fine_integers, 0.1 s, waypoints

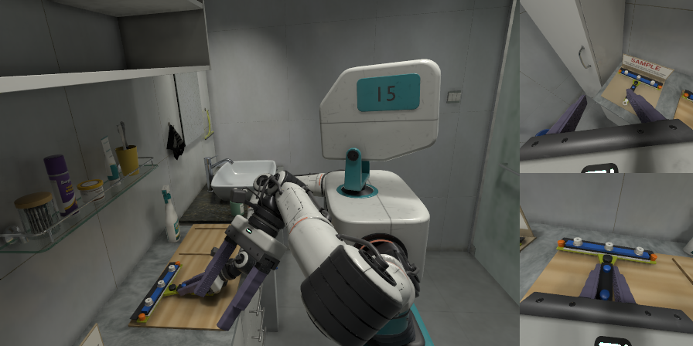R 630 -106 35, 89 -4 -45, -4 -100 0, 27. L 380 307 343, 54 45 -70, 64 -77 0, 95. Base. Camera 207 768 765, 13 -94 -33, -99 -12 -7
63015,-10589,3452,26525,-525,16377,2732,37968,30715,34332,-25196,-9172,-10501,9514,0,0,0

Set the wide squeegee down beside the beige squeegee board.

62211,-10661,8109,26397,-483,16625,42,37857,30802,34329,-25137,-9191,-10482,9514,12,1,-5
